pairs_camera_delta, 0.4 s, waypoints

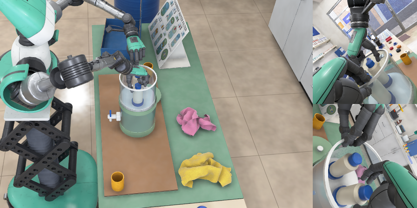R -82 -78 1762, 8 78 62, 75 -45 48, 52, tips 15 13 124, 24 80 125, 6 80 125, -10 40 64, -22 40 57. L -103 -177 1828, 8 94 33, -26 -30 92, 0, tips 15 -41 124, 25 -52 125, 6 -53 125, -10 -43 56, -22 -42 51. Base. Camera 1536, 5 -69 -72

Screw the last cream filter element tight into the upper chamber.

R: position x=-2 y=+3 z=+6 rotation rx=-3.3 ry=+5.1 rz=+0.3 grip=-1 thumb thumb_x=+0 thumb_y=+0 thumb_z=+0 index index_x=+0 index_y=-1 index_z=+0 middle middle_x=+0 middle_y=+0 middle_z=+0 ring ring_x=+0 ring_y=+0 ring_z=+1 little little_x=+1 little_y=+0 little_z=+1 | L: position x=+0 y=+0 z=+0 rotation rx=-0.4 ry=+0.1 rz=+0.0 thumb thumb_x=+5 thumb_y=-35 thumb_z=-19 index index_x=-7 index_y=+21 index_z=-12 middle middle_x=-2 middle_y=+21 middle_z=-14 ring ring_x=+0 ring_y=+0 ring_z=+0 little little_x=+1 little_y=+1 little_z=+1 | base forward=+0 left=+0 turn_left=+0.0
